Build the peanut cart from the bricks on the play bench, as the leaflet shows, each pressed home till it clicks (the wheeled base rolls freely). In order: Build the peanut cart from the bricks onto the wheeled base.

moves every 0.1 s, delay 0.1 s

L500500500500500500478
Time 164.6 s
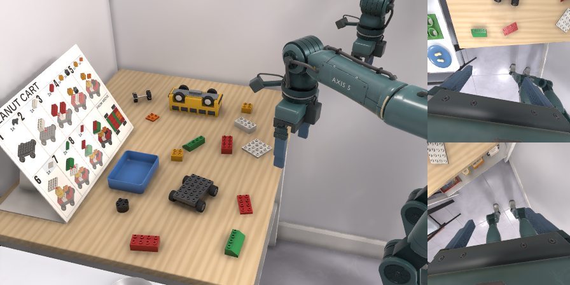C536 R601656536499600500554501584110e636547575 L542649447500600500554499584110e591594389

L500496500
L500489500
L500485500
L500486500
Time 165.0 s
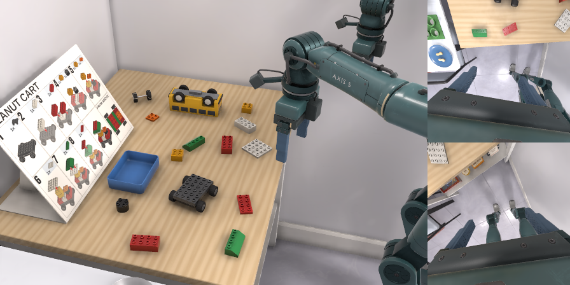C536 R601656536499600500554501584110e636547575 L542646447500600501554499584088e591593389

L500490500
hold
hold
hold
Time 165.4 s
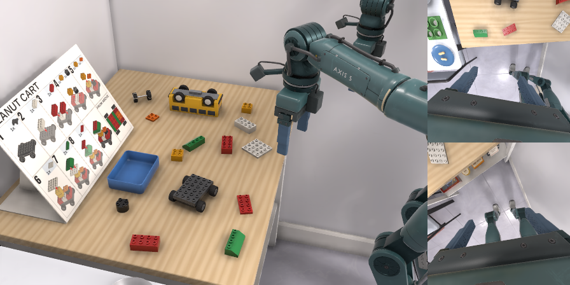C536 R601656536499600500554501584110e636547575 L542642447500600500554499584088e590592389

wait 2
B503503497
B509509492
B515515486
B520521480
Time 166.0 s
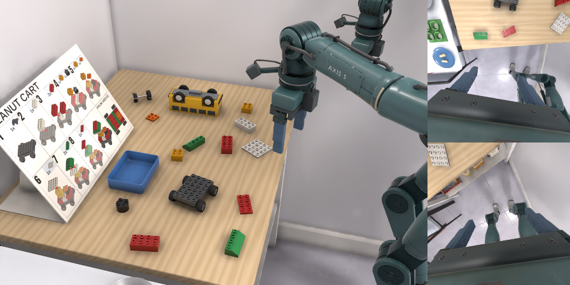C536 R599656536499600500555501584110e635547575 L539642448500600500555500584088e587592389

B525525476
B529529472
B532532469
B534534467
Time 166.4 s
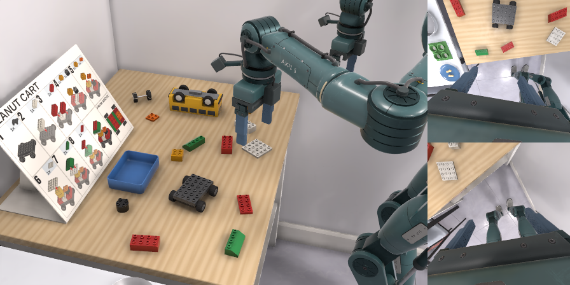C536 R587656539499600500561501579110e626547575 L520642455500600500561500579088e566592393

B536535466
L500500500 B536535466
B535534467
B533532468
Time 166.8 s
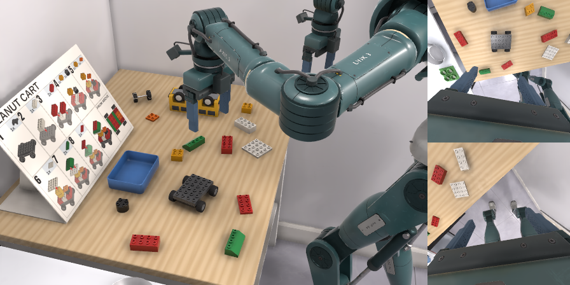C536 R571656544499600500569501573110e614547575 L496642467500600500569499573088e536592400

B530529471
B526526475
B521522480
B516516484
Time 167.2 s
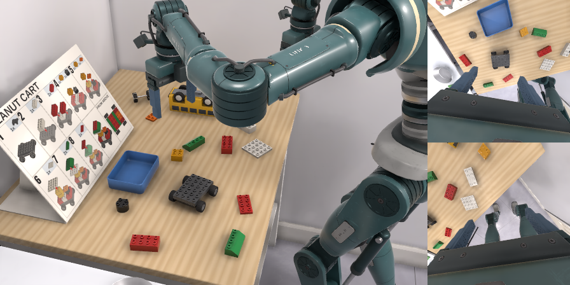C536 R559656549499600500574501567110e604547577 L478642479501600500574499567088e511592410

B511511489
B505505495
hold
hold
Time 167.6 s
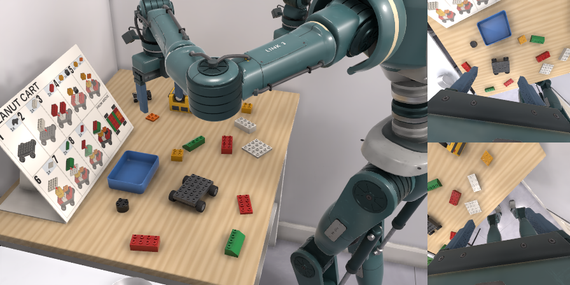C536 R555656551499600500576500565110e600547578 L472642483501600500576499565088e501592414

hold
hold
L505505507501504500500
L511510516501509501500
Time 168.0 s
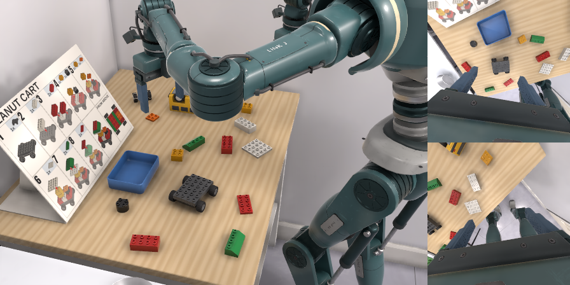C536 R555656551499600500576501565110e600547578 L472642483500600500577499564088e501592414

L517514524502514502500
L521517529503518502500
L523519531503519501500
L523520532503519501500
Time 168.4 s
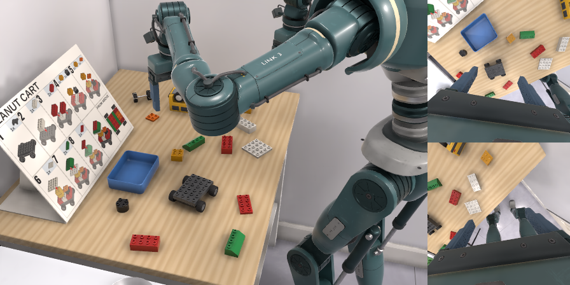C536 R555656551499600500576501565110e600547578 L480649494499600504589499546088e500603418

L523519532503519501500
L523519532503519501500
L523520532504519501500
L524520532504519501500
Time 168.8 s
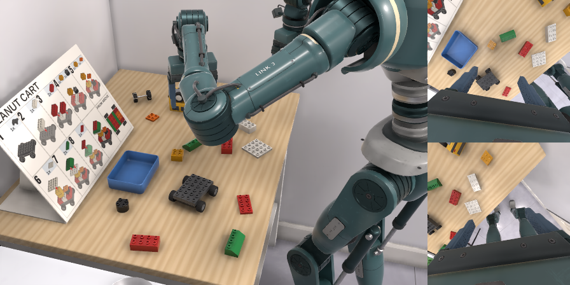C536 R555656551499600500576501565110e600547578 L490657507499600508598499519088e500615428

L524519532504519500500
L524519531503519500500
L524519532503519500500
L524519531504518500500
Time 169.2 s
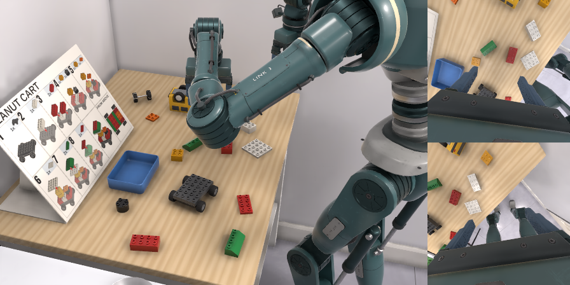C536 R555656551499600500576501565110e600547578 L500665521502599513600500491088e501624438

L524519532504519499500
L524520531503519499500
L524519531503519499500
L525519531503519499500
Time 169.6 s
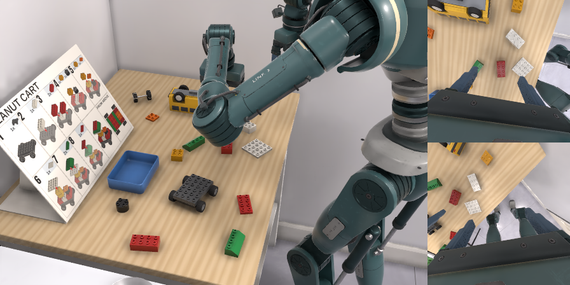C536 R555656551499600500576501565110e600547578 L511674534507598517593500463088e503631449

L525519532504519498500
L524520531503518498500
L524524529503518498500
L522526527503517498500
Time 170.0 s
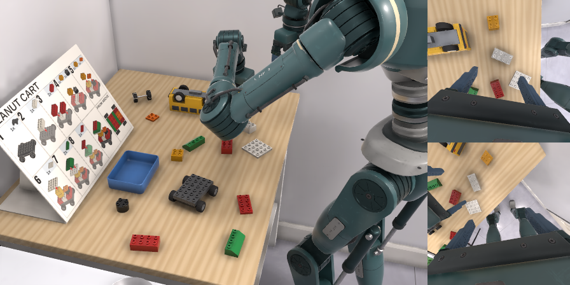C536 R555656551499600500576501565110e600547578 L521682548515597518579500439088e507636461

L514528517502511499500
L505526507501504500500
L501521501
L501515500500500500500
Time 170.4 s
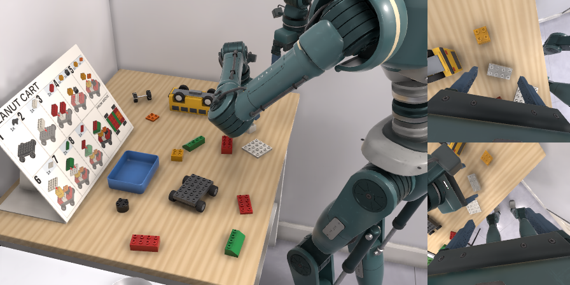C536 R555656551499600500576501565110e600547578 L526694554518597518570500429088e511640469

L500508500
hold
L500500500
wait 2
L502506499500501500500
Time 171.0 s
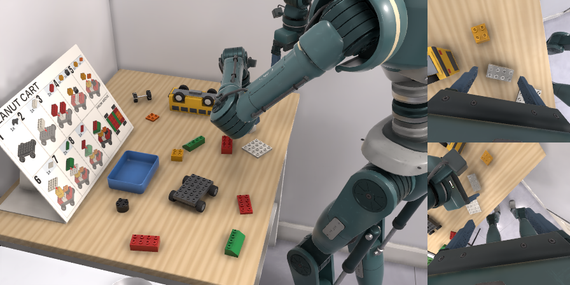C536 R555656551499600500576501565110e600547578 L527697554518597518570500429088e512641469

L504513498
L504517498500501500500
L501516499
L500512500
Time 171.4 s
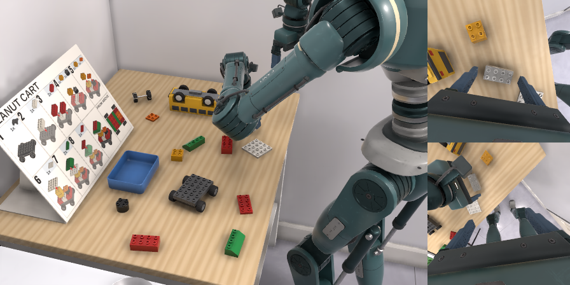C536 R555656551499600500576501565110e600547578 L528701553519597518569500428088e513642469

L500509500
hold
hold
hold
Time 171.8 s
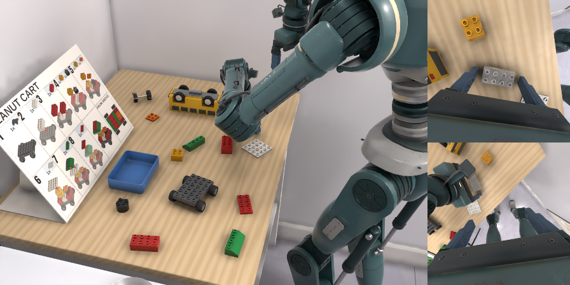C536 R555656551499600500576501565110e600547578 L528705553519597518569500428088e515643469

L499500500500500500463
hold
L500500500
hold
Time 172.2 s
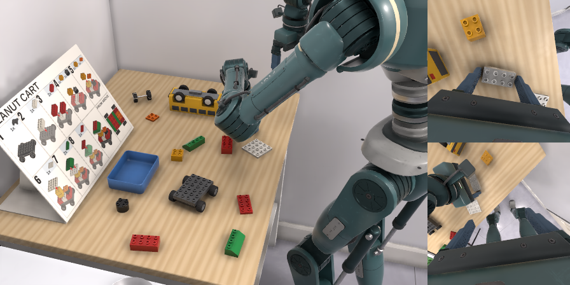C536 R555656551499600500576501565110e600547578 L528705553519597518569500428069e514643469

hold
L500500500
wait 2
L500488500
L499475498
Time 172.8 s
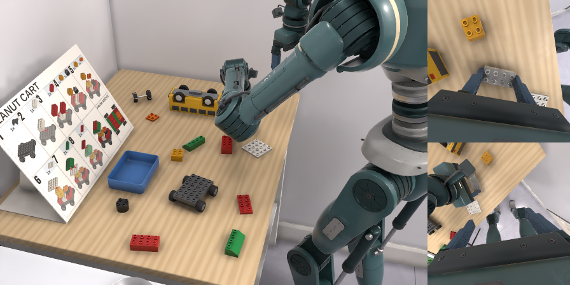C536 R555656551499600500576501565110e600547578 L528705553519597518569500428063e514643469

L493470486500498500500
L486473472500497500500
L481481460500496500500
L479488455500495500500
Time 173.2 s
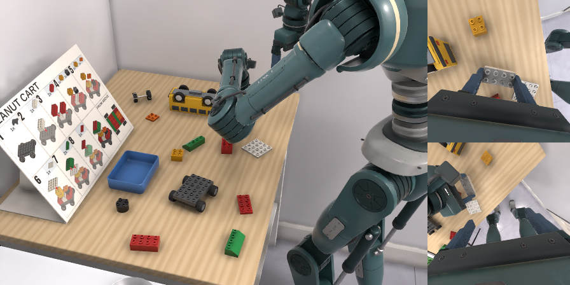C536 R555656551499600500576501565110e600547578 L525694547518597519571500429063e510640462

L478493452500495499500
L477494452499495499500
L477493452499495500500
L477493452500495500500
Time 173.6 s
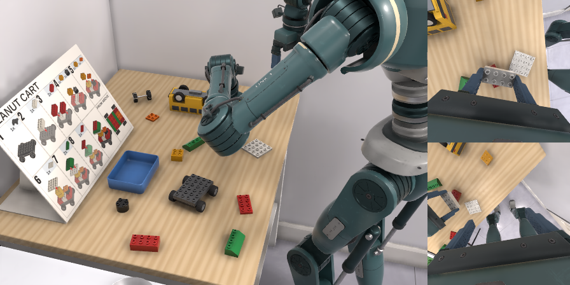C536 R555656551499600500576501565110e600547578 L515690528517597520576500435063e505632441

L477493453500495500500
L477493452500495500500
L477493452500495500500
L477493453500495500500
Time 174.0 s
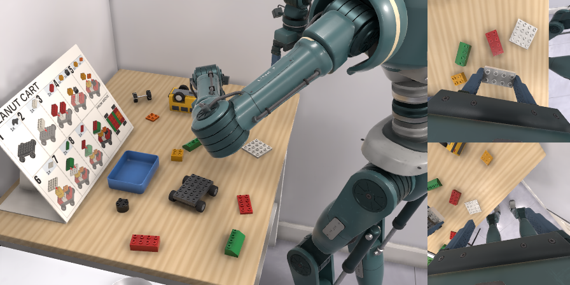C536 R555656551499600500576501565110e600547578 L505687507515597521581500441063e504617422

L477493452500495500500
L477494453500495500500
L478500455499495500500
L480506460499496500500
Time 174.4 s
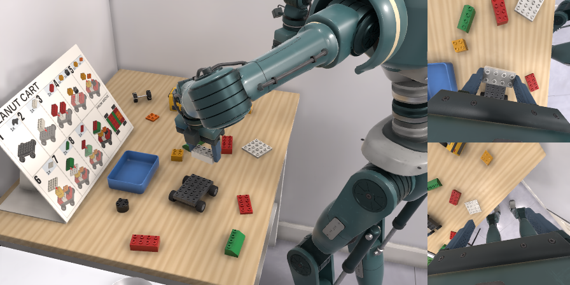C536 R555656551499600500576501565110e600547578 L496684487513597522585500447063e503592411

L488514475500498500500
L496520490500499500500
L500520498
L500515500
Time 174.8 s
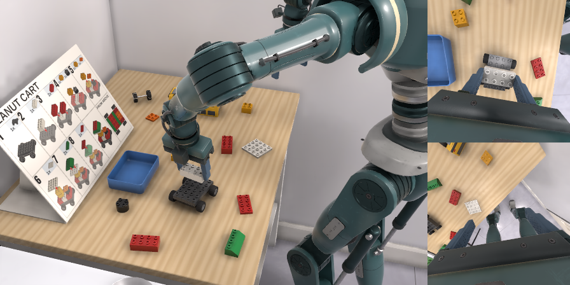C536 R555656551499600500576501565110e600547578 L490689475513597523587500451062e503585411

L500508500
hold
hold
hold
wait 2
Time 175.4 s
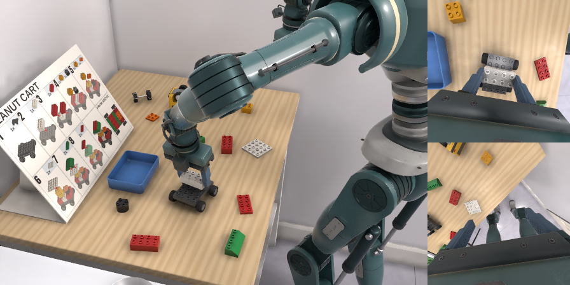C536 R555656551499600500576501565110e600547578 L490693475512597522587500451062e503590411

hold
L499505498500499500500
L498509496
L499507497
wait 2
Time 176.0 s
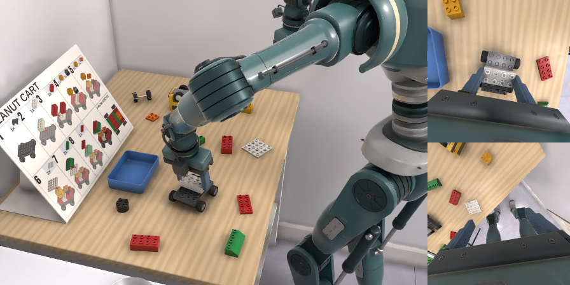C536 R555656551499600500576501565110e600547578 L490696474512597523588500452062e503591411

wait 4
L500501500
L499502500
hold
L500501501
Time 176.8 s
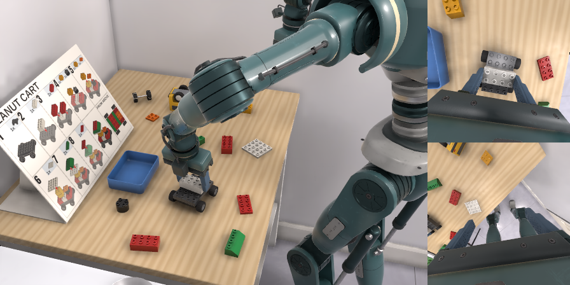C536 R555656551499600500576501565110e600547578 L490696474512597522588500452062e503592411

L500502501
L500503500
L500504500
L500507500
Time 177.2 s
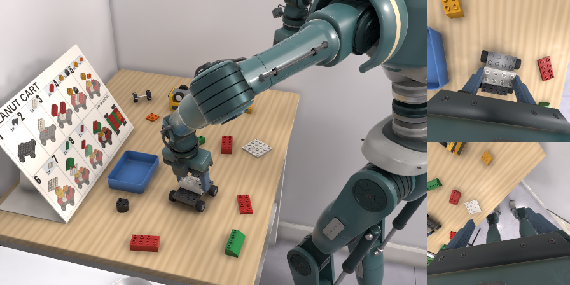C536 R555656551499600500576501565110e600547578 L490697474512597522588500452062e503593411

L500511499
L499514499
L499515498499500501500
L499515498499500502500
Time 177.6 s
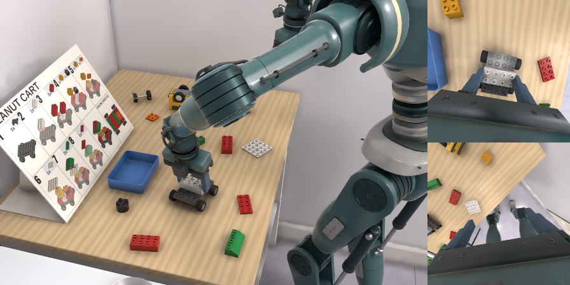C536 R555656551499600500576501565110e600547578 L490697475513597522588500452062e504594411

L499515498500500501500
L498515498500500499500
L498515498500500500500
L499515498
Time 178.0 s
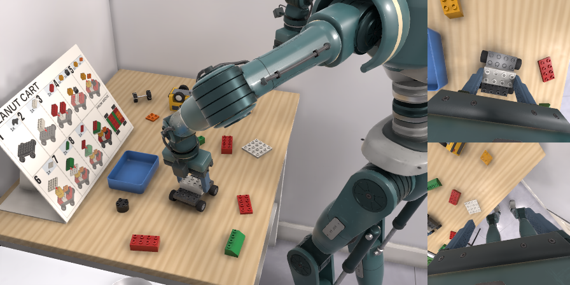C536 R556656551499600500576501565110e600547578 L490697475513597522588500452062e504595411

L499515498500500501500
hold
hold
hold
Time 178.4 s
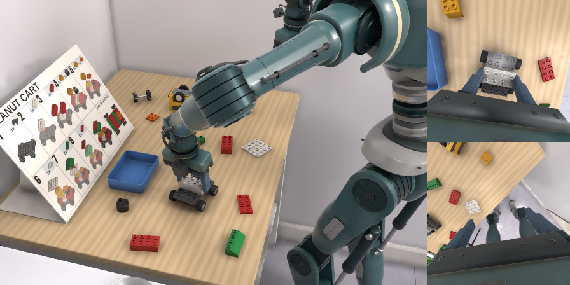C536 R556656551499600500576501565110e600547578 L490697475513597522588500452062e504594411

L499510499
L499506499500500500500
L500503499
L500501500500500500514
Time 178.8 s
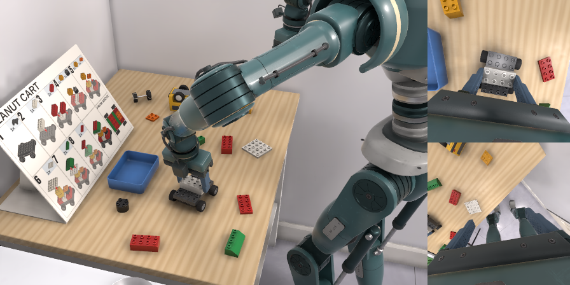C536 R555656551499600500576501565110e600547578 L490697475513597522588500452062e504594411

hold
L500501500
hold
hold
hold
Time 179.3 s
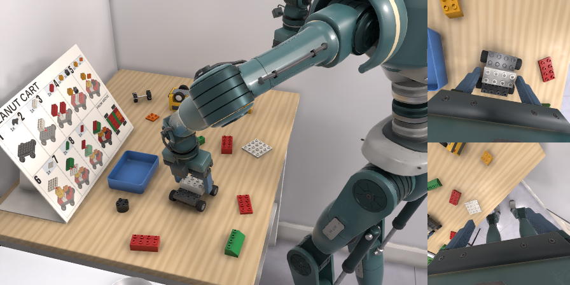C536 R555656551499600500576501565110e600547578 L490697475513597522588500452076e504594411

L500488500
L501475501500501500511
L503467506499504501500
L506466512499507501500
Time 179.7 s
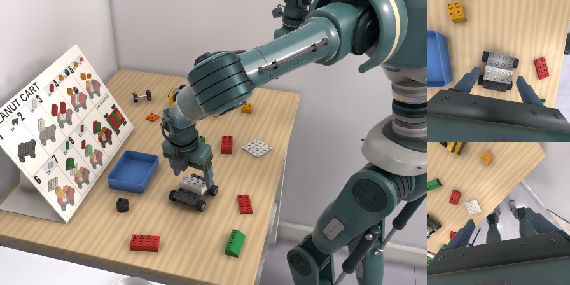C536 R555656551499600500576501565110e600547578 L490691475513597522587500451086e503588411

L509478520498512501500
L512492526497516501500
L513501529496517502500
L512503530497518503500
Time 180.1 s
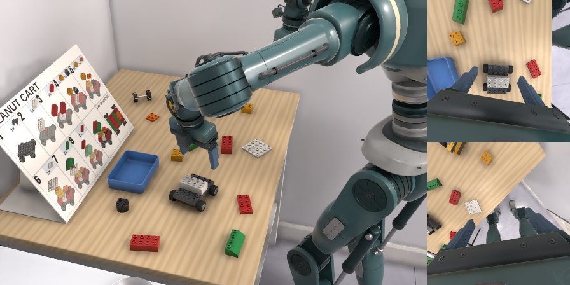C536 R555656551499600500576501565110e600547578 L494683484514598516576500435087e503590411

L512503530497518503500
L512503530497518503500
L512504530498517504500
L512504530498517504500
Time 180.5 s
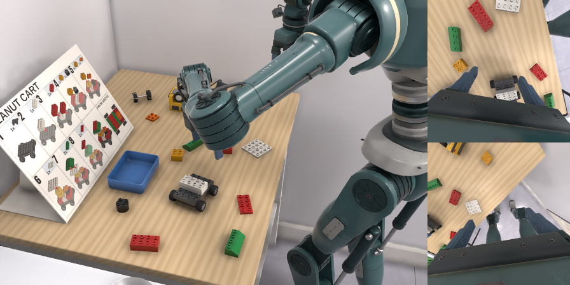C536 R555656551499600500576501565110e600547578 L499684497513599508556499417087e503611418

L512503529498518504500
L512503530498518504500
L512503530499517504500
L512503530499517504500
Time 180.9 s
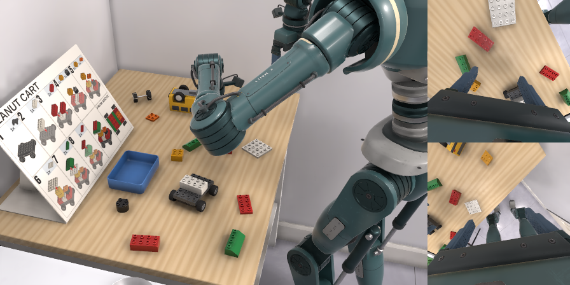C536 R555656551499600500576501565110e600547578 L504685510508600503532500405087e503623431

L511503530499517504500
L511504530499518504500
L511509529500517503500
L510515525500515503500
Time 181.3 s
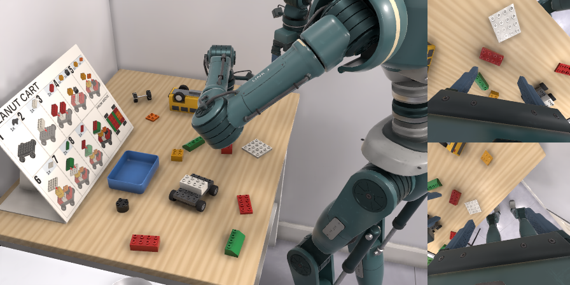C536 R555656551499600500576501565110e600547578 L509687523502600500507500400087e503630446

L506519515500509502500
L502521506
L500520501
L500515500
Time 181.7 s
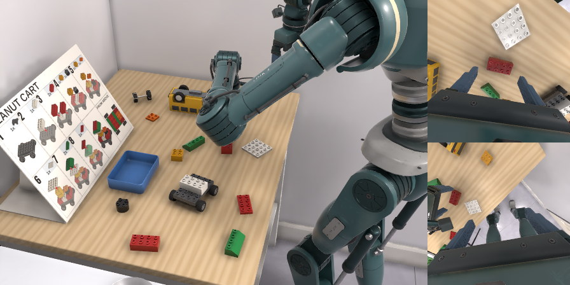C536 R555656551499600500576501565110e600547578 L511695528500600500496500400087e505634454

L500507500
hold
hold
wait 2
L502507498500502501500
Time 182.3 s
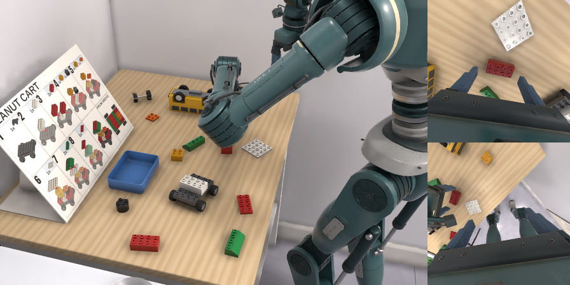C536 R555656551499600500576501565110e600547578 L511697528500600500496500400087e506635454

L504513498500503501500
L504516498500503500500
L502515500
L500512500
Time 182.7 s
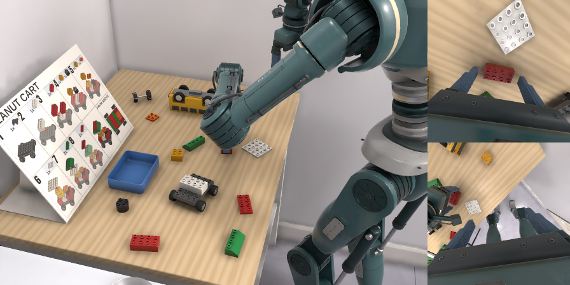C536 R555656551499600500576501565110e600547578 L513703528500600500492500400087e507636453

L500508500
L500504500
L500502500
hold
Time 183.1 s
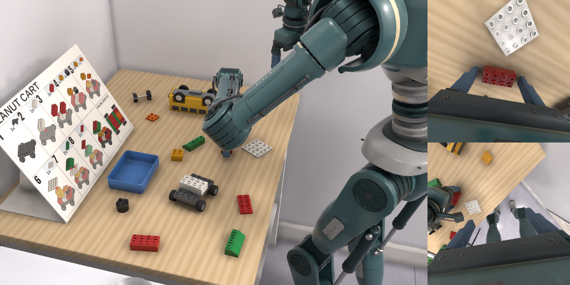C536 R555656551499600500576501565110e600547578 L513706528500600500492500400087e508637454

L500500500500500500463
hold
hold
hold
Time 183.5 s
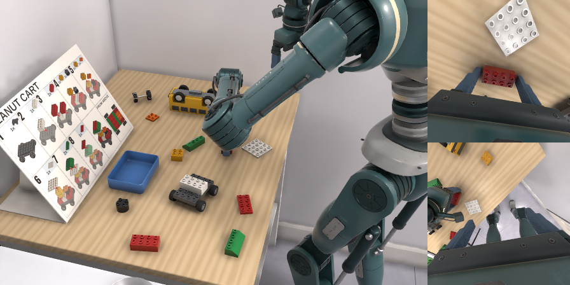C536 R555656551499600500576501565110e600547578 L513706528500600500492500400072e508637454

hold
hold
hold
hold
L500490500
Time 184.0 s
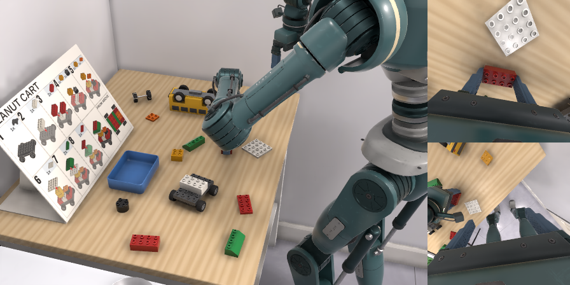C536 R555656551499600500576501565110e600547578 L512706528500600500492500400063e508637454

L500480500500498500500
L496474498500493500500
L493473497500488501500
L491471497500486501500
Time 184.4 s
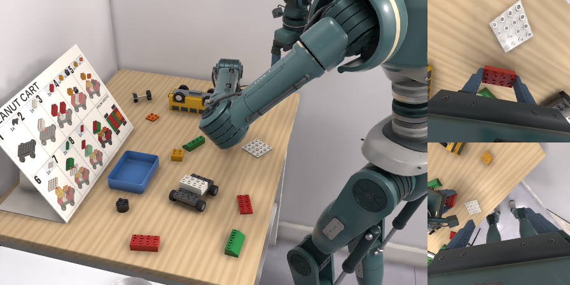C536 R555656551499600500576501565110e600547578 L511697527499600500499500400063e506636453

L492471498500487500500
L493474498500490500500
L495481498500493500500
L497490499
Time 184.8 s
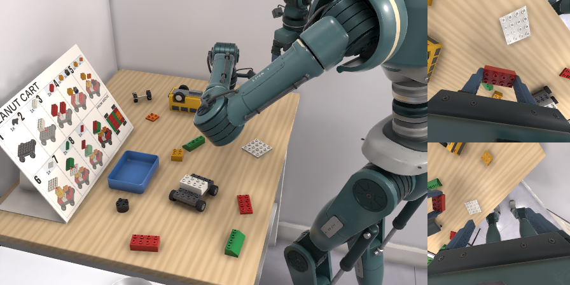C536 R555656551499600500576501565110e600547578 L508686526499600500516500401063e504632451

hold
hold
hold
B499501502
B496507507
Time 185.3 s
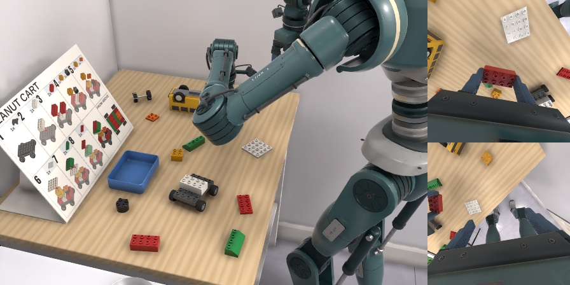C536 R555656551499600500576501565110e600547578 L508684526499600500518500402063e503632451

B491515515
B487522523
B484527529
B482531532
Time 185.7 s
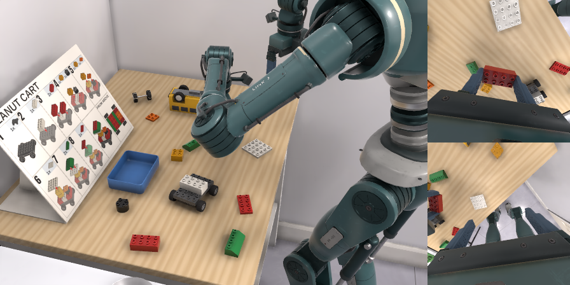C536 R549656540499600500573501569110e594547571 L503684513499600500523500403063e503632440

B480533533
B481532533
B482529531
B485524526
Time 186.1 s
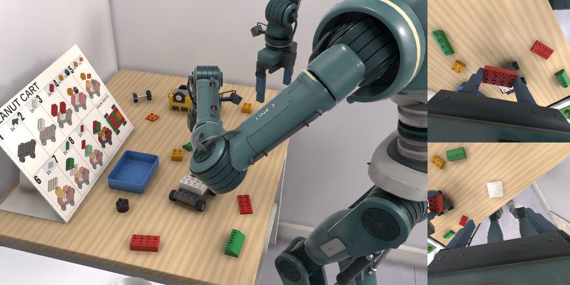C536 R539656518499600500566500575110e581547554 L497684486499600500532501405063e503632415

B489518519
L501500500499500500500 B494511512
L500500501
hold
